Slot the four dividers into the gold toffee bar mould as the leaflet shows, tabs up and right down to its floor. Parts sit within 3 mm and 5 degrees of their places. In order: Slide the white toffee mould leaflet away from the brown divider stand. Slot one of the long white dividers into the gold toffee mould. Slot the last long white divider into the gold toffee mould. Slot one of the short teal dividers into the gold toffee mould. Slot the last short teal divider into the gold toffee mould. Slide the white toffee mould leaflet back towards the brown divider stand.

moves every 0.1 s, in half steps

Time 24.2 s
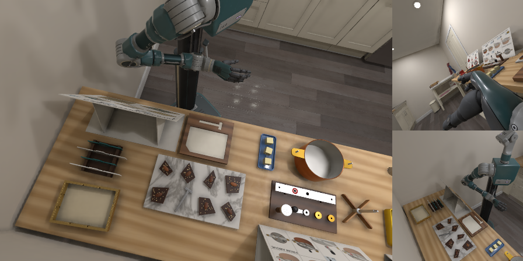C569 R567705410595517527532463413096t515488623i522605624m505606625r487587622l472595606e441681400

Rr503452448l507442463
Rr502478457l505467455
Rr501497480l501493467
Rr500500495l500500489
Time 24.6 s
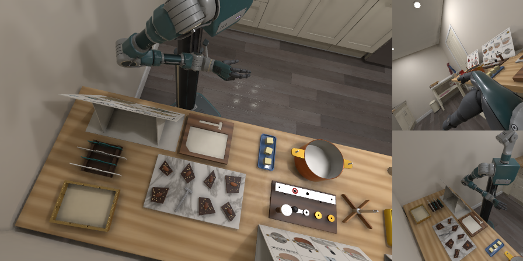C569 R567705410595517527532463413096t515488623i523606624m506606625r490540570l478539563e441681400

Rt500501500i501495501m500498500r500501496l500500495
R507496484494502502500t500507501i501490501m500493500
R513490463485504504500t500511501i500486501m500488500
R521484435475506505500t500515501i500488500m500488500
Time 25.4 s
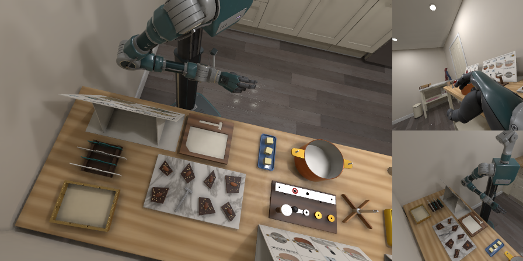C569 R573699384594531512529440426053t515513624i524579626m506582625r490540566l478539560e442682399

R527468396464512510500t500504500i500495500m500495500
R525466397462512511500t500503500i500497500m500495500
R525466397465512511500t500499500m500499500
R523462397465514511500t501511499i499493499m500494499r500500498l501501499
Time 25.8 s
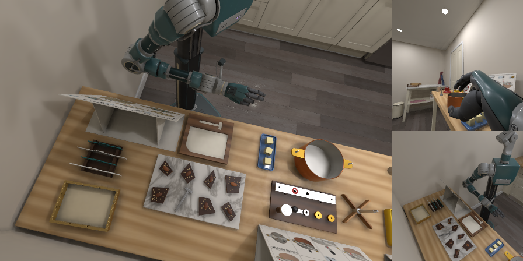C569 R578693362592539496530425441043t515517624i524574626m506576625r490540566l478539560e448687398

R521462398467514510500t500502500i500500499m500498500r500500499l501500500
R520460399468514512500t500508499i500497499m500495499l500500499
R520458399468516512500t499497500i501503500m500501500r500500501l500500501
R517456399469516513500
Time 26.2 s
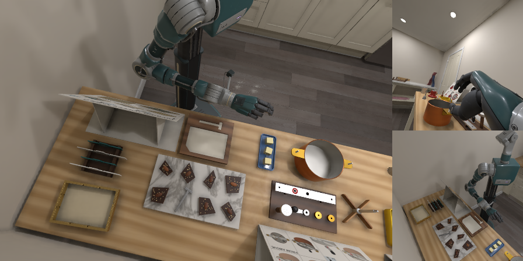C569 R582685340587544477531416456036t515522624i524572625m506573625r490540566l479539559e458694397

R517454402469516513500i500503501
R512450403472518513500
R511448404473520512500
R505442407476520512500
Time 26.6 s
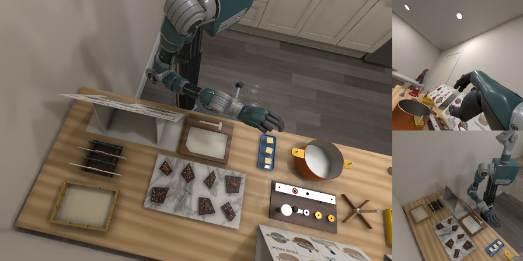C569 R584675319579545458535411469040t515519624i524575626m506574625r490540566l479539560e472700391

R503440408476520512500
R499434412479522512500
R496432415482524513500
R491426421485526513500
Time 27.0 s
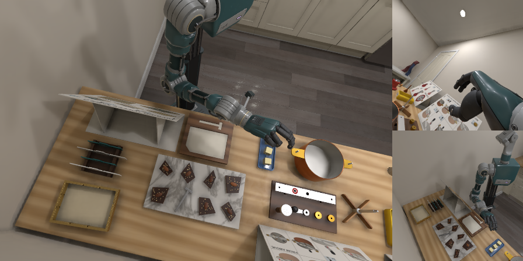C569 R583662299567545441539411476040t515519624i524575626m506574625r490540566l479539560e488703382

R486422425486528512500e564496440
R479416432491528511500e546488424
R473412437494530508500e534480411
R468406446500532506500e533474406
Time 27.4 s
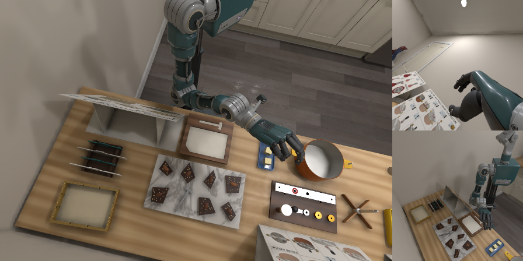C569 R578645284550546427540412473040t515519624i524575626m506574625r490540566l479539560e499701368

R464402457502534506500e530464399
R459400467507534505500e544456407
R452400475510536505500e568452419
R450400485513536502500e576442420
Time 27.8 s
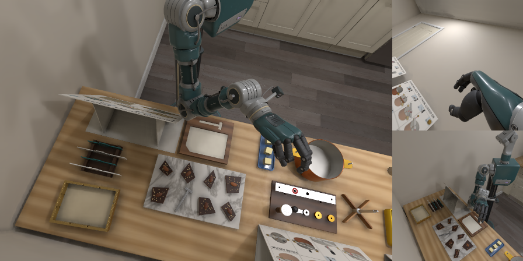C569 R568625276530551419535416459040t515519624i524575626m506574625r490540566l479539560e508693349

R448402494517536501500e572430415
R446406501518534500500e558416411
R444408508520534499500e561406417
R442412512520534499500
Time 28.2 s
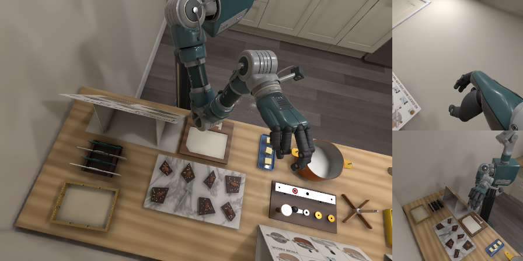C569 R556606276511561422521422442040t515519624i524575626m506574625r490540566l479539560e521677332

R445414518519534497500
R446418523521534498500e566390454
R444422524521532497500
R453432525519528497500
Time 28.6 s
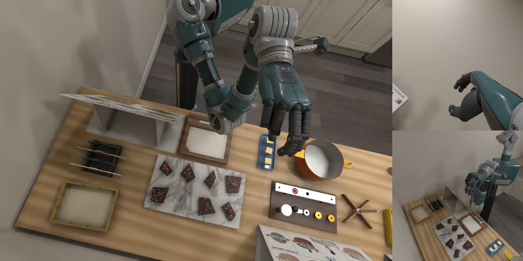C569 R544590280495572430505431428040t515519624i524575626m506574625r490540566l479539560e534654321

R462446520514522498500e530424483
R476468512507514499500e530458501
R492488506503506500500
R501498504
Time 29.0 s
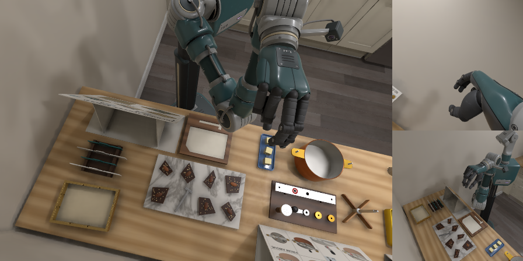C569 R540585281490575435498434425040t515519624i524575626m506574625r490540566l479539560e539643319

hold
hold
hold
R501498507
R502498509
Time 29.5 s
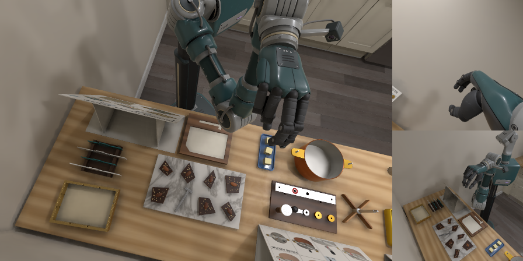C569 R540585282490575435498434425040t515519624i524575626m506574625r490540566l479539560e539643319

hold
hold
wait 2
R493494504500502500500
R469482500499508498500e503488497
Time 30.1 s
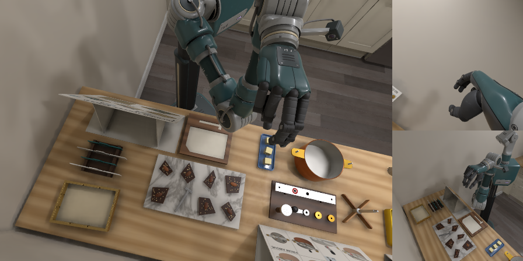C569 R539585282490575435498434425040t515519624i524575626m506574625r490540566l479539560e539643319

R435468495498516494500e502474493
R400456493498524491500e496460485
R366448496500534487500e486442478
R332450503503540485500e482430476
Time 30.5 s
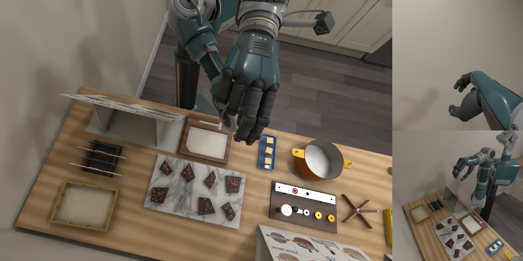C569 R520576280484575436482434427040t515519624i524575626m506574625r490540566l479539560e538634316

R306462515507544481500e478418477
R287482531515546477500e471408478
R280508547525546474500e465398483
R285540565534542469500e457396487
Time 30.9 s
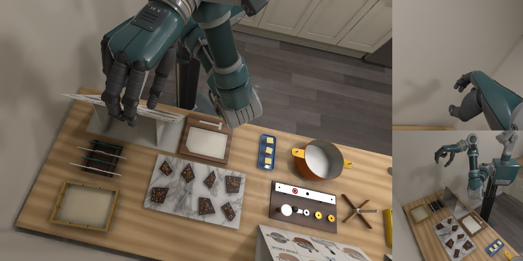C569 R478573286479584450450447431040t515519624i524575626m506574625r490540566l479539560e533615312

R302574576541532465500e449396493
R329602582547520460500e443398498
R363624582552506456500e439402505
R401634578552494456500e437408512
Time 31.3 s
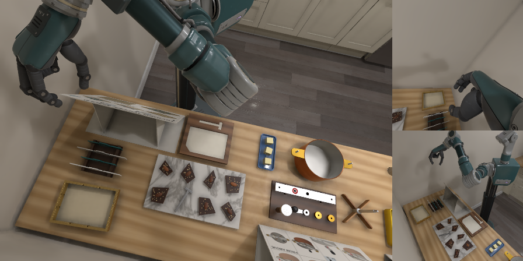C569 R443592303500598482430487430040t515519624i524575626m506574625r490540566l479539560e521593312

R437636572549480456500e436418517
R468628564545470457500e436426520
R490616556536464459500e436436520
R505598546529460463500e442448521
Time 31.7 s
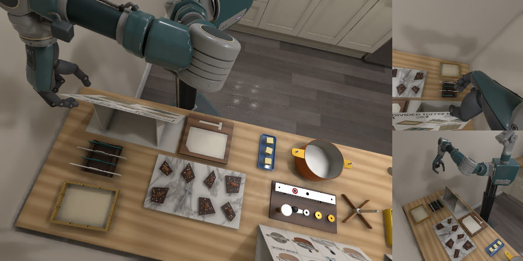C569 R435619317532594515447531421040t515519624i524575626m506574625r490540566l479539560e509577316

R514578535521460469500e449458520
R518560527515464474500e457468518
R518544519509470479500e463476513
R513528512505478488500e474486509
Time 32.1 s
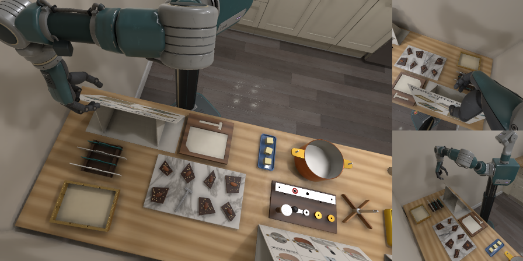C569 R439632323543583536476549416040t515519624i524575626m506574625r490540566l479539560e500570320

R506512508502488493500e483494504
Re490500501
R501500504
hold
hold
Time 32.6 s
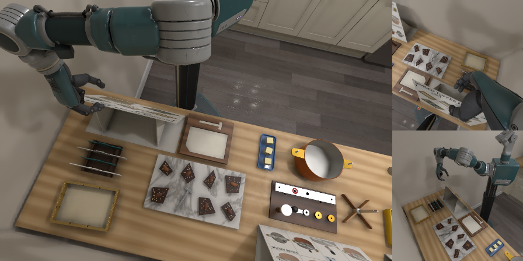C569 R439634323544581539482550415040t515519624i524575626m506574625r490540566l479539560e499569321

hold
hold
R500498503
hold
R500500503
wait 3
R501506504
R501520504e496520498
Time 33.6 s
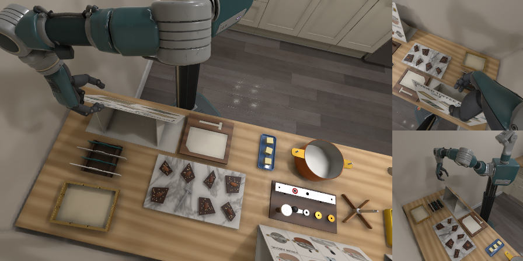C569 R439635323544581539482550415040t515519624i524575626m506574625r490540566l479539560e499569321

R500536503e496538498
R500550503e495550497
R500550503e495548497
R501548504e495548497
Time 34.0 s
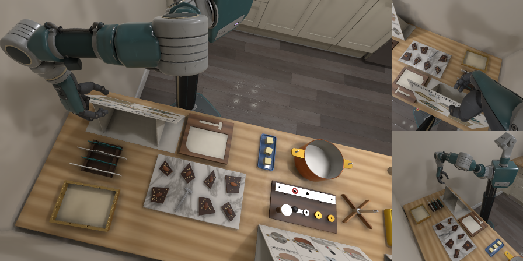C569 R439644323544581539482550416040t515519624i524575626m506574625r490540566l479539560e499577321

R501542504e496546498
R501540504e496546498
R501540504e496544498
R500534503e496542501
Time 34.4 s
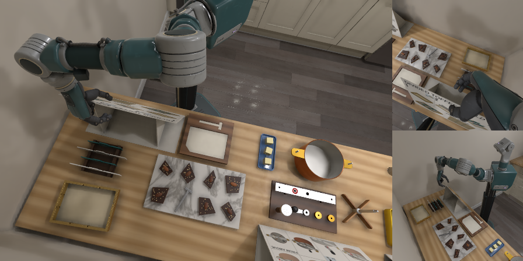C569 R439653323544581539482550415040t515519624i524575626m506574625r490540566l479539560e499586320

R500518503e497532503
Re496516501
R501498504
hold
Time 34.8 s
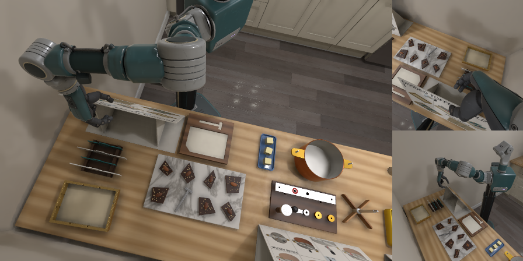C569 R439655323544581539482550415040t515519624i524575626m506574625r490540566l479539560e499590321

hold
R500514513500502500500t500501501i500498500
R502528521t500505501i500494500m500496501
R505536527501504502500t500505500
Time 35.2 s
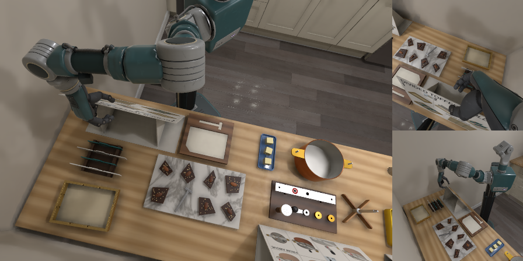C569 R440658325544581539481550416038t515520625i524572626m506574625r490540566l479539560e498590320

R505536527t500506500i500494500m500495500
R505536525t500502500i500499500
R504534523t501510498i499495499m500495498r500500499l500500499
R504530520t500502500i500499500m500498500r500499500
